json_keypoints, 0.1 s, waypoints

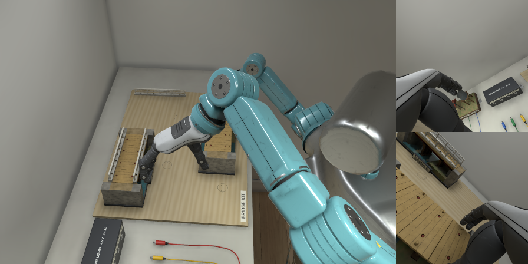R 239 -606 952, 1 -1 -100, 96 -27 1, 85, tips 15 -2 124, 21 98 126, 4 99 125. L 469 -63 1292, 0 0 -100, -100 0 0, 96, tips 15 12 123, 21 -106 124, 4 -106 125. Base. Camera 526 483 1909, -13 -71 -69, -98 19 0
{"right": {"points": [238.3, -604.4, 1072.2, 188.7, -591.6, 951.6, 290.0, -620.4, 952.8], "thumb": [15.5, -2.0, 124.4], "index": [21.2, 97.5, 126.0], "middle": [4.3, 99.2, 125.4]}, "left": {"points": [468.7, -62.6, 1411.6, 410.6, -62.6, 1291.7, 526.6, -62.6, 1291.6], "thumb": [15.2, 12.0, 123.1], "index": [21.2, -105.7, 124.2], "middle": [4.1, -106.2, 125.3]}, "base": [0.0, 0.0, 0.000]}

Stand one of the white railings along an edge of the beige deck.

{"right": {"points": [217.5, -612.0, 1105.8, 186.5, -602.6, 985.4, 251.6, -621.2, 986.2], "thumb": [15.5, 19.2, 124.6], "index": [21.2, 78.1, 125.4], "middle": [4.4, 79.5, 125.4]}, "left": {"points": [468.5, -62.5, 1411.5, 410.4, -62.6, 1291.5, 526.4, -62.5, 1291.5]}, "base": [0.4, 0.1, 0.000]}
